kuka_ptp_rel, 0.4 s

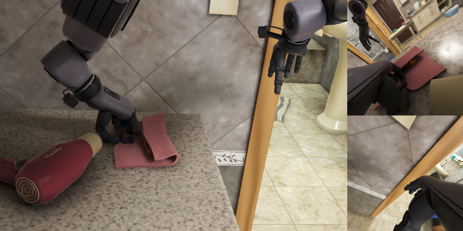R joints 38 -20 33 148 39 -153, 620 57 106, 0 0 -100, 100 0 0, 96, tips 15 -12 123, 26 105 124, 5 106 125, -16 106 122, -40 102 103. L joints 13 28 48 74 -73 -107, 377 406 -2, 2 -8 -100, -33 94 -8, 0, tips 16 -40 106, 22 -57 107, 5 -45 63, -12 -43 56, -28 -40 51. Torso joints 705. Camera -462 206 506, 89 9 -44, 14 -99 8

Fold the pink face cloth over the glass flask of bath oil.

R: PTP_REL {A1 0.23, A2 0.01, A3 -0.34, A4 -0.06, A5 -0.11, A6 0.16}
L: PTP_REL {A1 -7.17, A2 -2.61, A3 19.66, A4 -17.77, A5 0.00, A6 18.30}
